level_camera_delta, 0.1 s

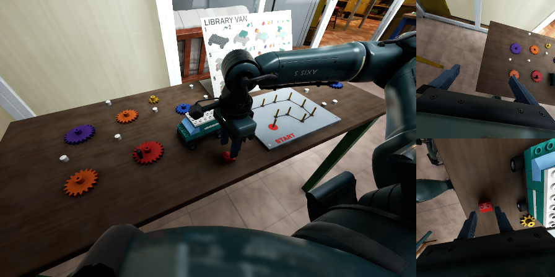R 57 341 299, 0 100 1, -42 -1 91, 41. L -509 57 50, -25 83 50, 90 1 44, 110. Base. Head -26 46. Camera 397, 0 72 70, 100 0 0

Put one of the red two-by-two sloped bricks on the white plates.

R500509500 L500500500 B500500500 E501500
